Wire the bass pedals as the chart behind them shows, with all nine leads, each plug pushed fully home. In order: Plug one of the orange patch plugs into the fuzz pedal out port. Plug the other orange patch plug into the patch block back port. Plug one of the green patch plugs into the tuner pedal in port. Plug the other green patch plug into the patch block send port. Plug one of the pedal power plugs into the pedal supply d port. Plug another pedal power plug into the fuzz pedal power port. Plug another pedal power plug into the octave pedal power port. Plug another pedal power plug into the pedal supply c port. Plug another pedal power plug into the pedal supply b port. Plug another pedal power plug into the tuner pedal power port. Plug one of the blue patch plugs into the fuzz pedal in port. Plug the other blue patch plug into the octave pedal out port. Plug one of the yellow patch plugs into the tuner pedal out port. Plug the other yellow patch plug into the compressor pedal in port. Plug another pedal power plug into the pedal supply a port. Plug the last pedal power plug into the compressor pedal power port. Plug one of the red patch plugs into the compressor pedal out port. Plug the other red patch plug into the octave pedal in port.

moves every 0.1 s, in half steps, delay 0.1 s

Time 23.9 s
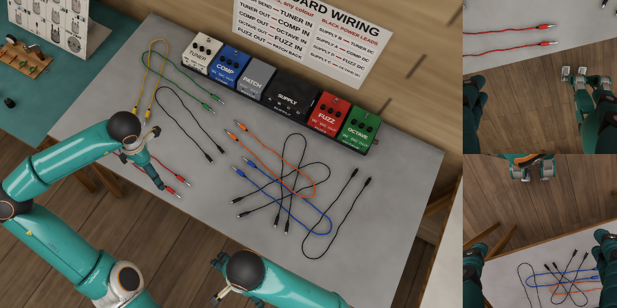C566 R513743275500600500430500571126t500425646i512574647m488574647e572719245 L450748351501600499570499428126t500575645i512426647m488426647e387707313

hold
R499494498 L500494500
R499478498502500499500e496478495 L497478499502500499500e495490504
R497460497e492458490 L497460497e490478508
R497446497501500497500e488446487 L497446497501500497500e492468512
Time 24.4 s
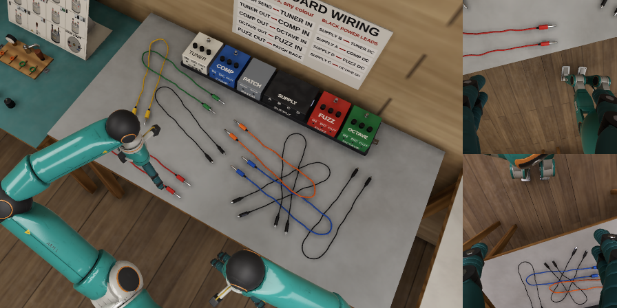C566 R513739274501600501430500571126t500425646i512574647m488574647e572717244 L449744351501600500570499428126t500575645i512426647m488426647e387707314

R497448499e488450487 L499448498e493470516
R497452499502500499500e490454487 L499452498502500499500e495470515
R499458498e491458484 L500456500e496474517
R499460498e491460482 L500458500e496480523
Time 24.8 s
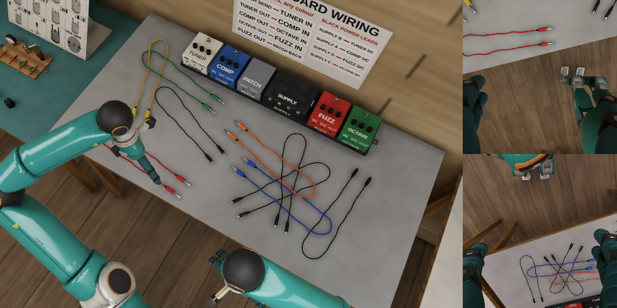C566 R512728274502600501430500571126t500425646i512574647m488574647e570706242 L449733350503600501570499428126t500575645i512426647m488426647e385700316

R501460502e490458480 L501460502e502494536
R503468503498500501500e489464479 L502470504498500501500e509522555
R507488506497500503500e495478476 L504490505497500503500e515536557
R507502506497500503500e499496487 L507504506497500503500e514522533
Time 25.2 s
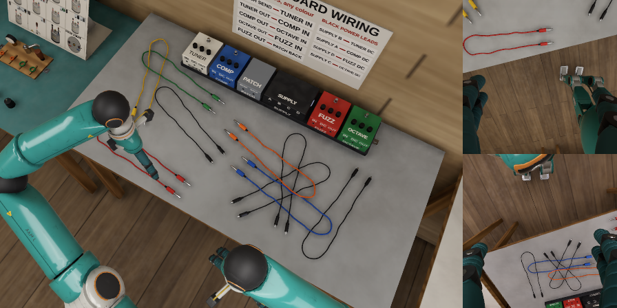C566 R513720274501600501430500571126t500425646i512574647m488574647e567697237 L449725350503600500570498428126t500575645i512426647m488426647e385699324

Le507510512
R503506501
hold
R497496499
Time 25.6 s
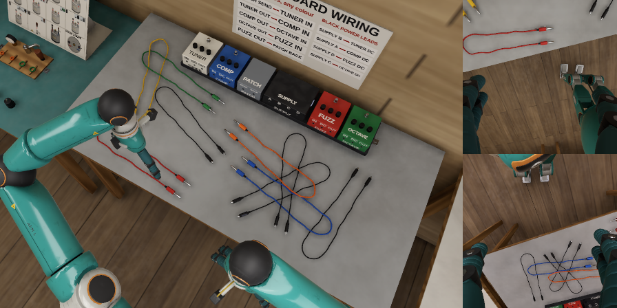C566 R514722275500600500430500571126t500425646i512574647m488574647e568697236 L450726351501600499570499428126t500575645i512426647m488426647e387703329

E500506
E500526
E500554
E500576
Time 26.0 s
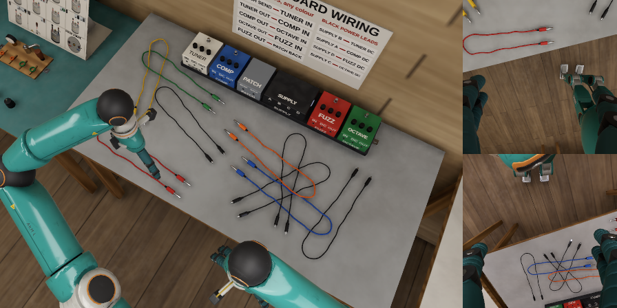C566 R513721275500600500430500571126t500425646i512574647m488574647e567697236 L450726351501600499570499428126t500575645i512426647m488426647e387703328

E500576
E500554
hold
hold
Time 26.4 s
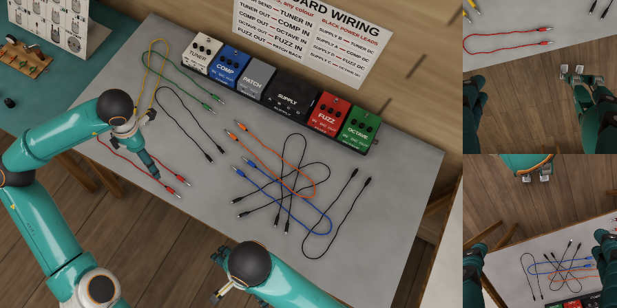C566 R513721275500600500430500571126t500425646i512574647m488574647e567697236 L450726351501600499570499428126t500575645i512426647m488426647e387702328

hold
hold
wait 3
R497500499
R495502498499502503500
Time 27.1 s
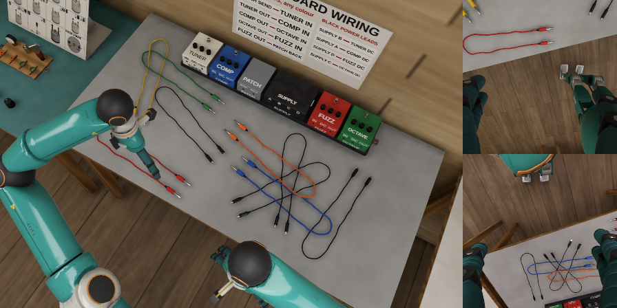C566 R513721275500600500430500571126t500425646i512574647m488574647e567697236 L450726351501600499570499428126t500575645i512426647m488426647e387702328

R490504496497502508500
R484506493495504515500e507504495
R477506492495506519500e510502492
R472506490492508523500e511506491
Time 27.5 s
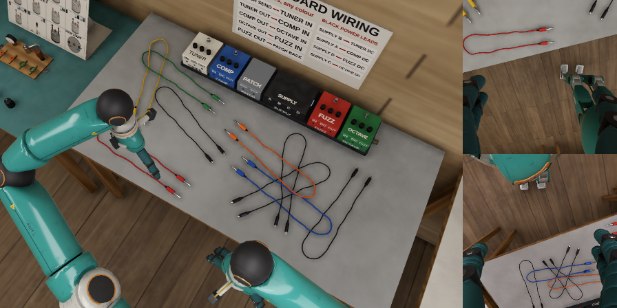C566 R510722274493600497432497573126t500425646i512574647m488574647e568698236 L450726351501600499570499428126t500575645i512426647m488426647e387702328

R464506487490512528500e514512492
R459502484488514533500e515512489
R454500482483516537500e517514489
R450492479480520541500e518516486
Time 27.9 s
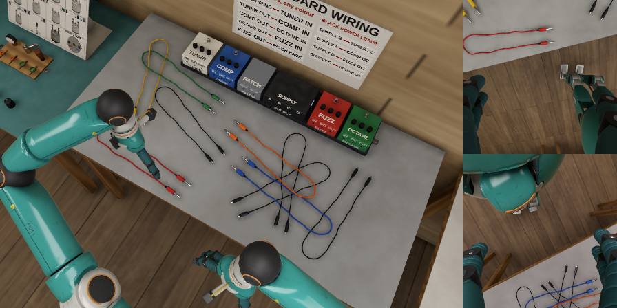C566 R502723270471595491440489579126t500425646i512574647m488574647e571700234 L450726351501600499570499428126t500575645i512426647m488426647e387702328

R447484481475524545500e520520485
R445472481470528549500e521520483
R448464484465532551500e523522482
R452452489459534553500e524524479
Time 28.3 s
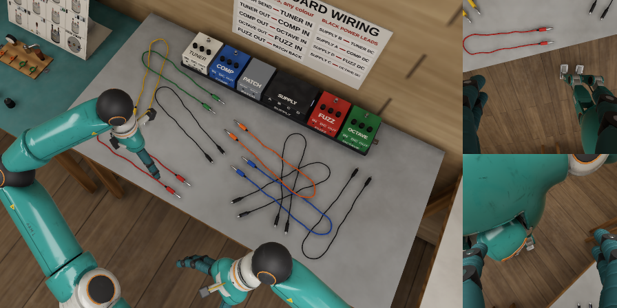C566 R489718266439577482461490591126t500425646i512574647m488574647e575703230 L450726351501600499570499428126t500575645i512426647m488426647e387702328

R458440498454538556500e524526479
R467430509447540556500e525526477
R479426524440542559500e524528475
R494420539434544561500e525530470
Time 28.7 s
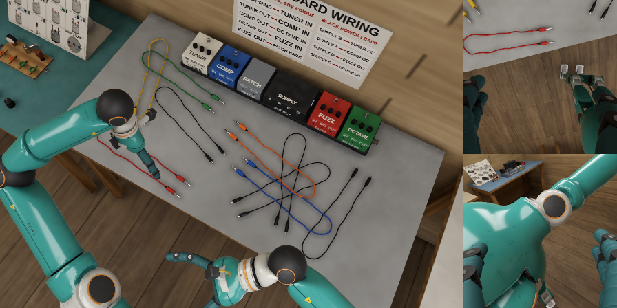C566 R480704266410539483488515598126t500425646i512574647m488574647e580708226 L450726351501600499570499428126t500575645i512426647m488426647e387703328

R512422556428546562500e524530469
R531432571421546560500e524532469
R553444587415546563500e523532467
R572464598412546564500e522532465
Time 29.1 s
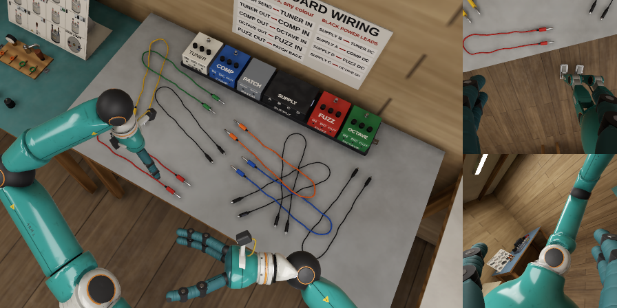C566 R484687280401492508501564577126t500425646i512574647m488574647e585714220 L450726351501600499570499428126t500575645i512426647m488426647e387702328

R585486603413544562500e521530466
R591510601416544560500e518528469
R590530593422544553500e515526472
R578546580433542542500e511522478
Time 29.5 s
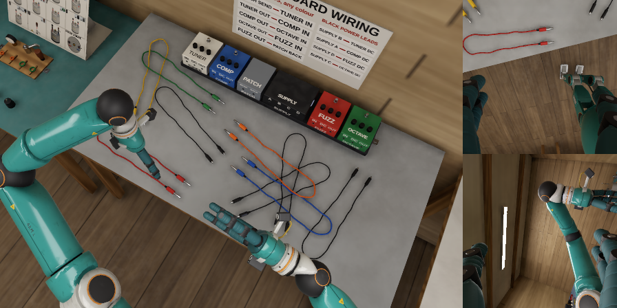C566 R502685303420470552481595525126t500425646i512574647m488574647e589719212 L450726351501600499570499428126t500575645i512426647m488426647e387702328

R565556564442542528500
R553570550446538516500e503512490
R553584541445536507500e503510492
R561602533441536503500e503504492
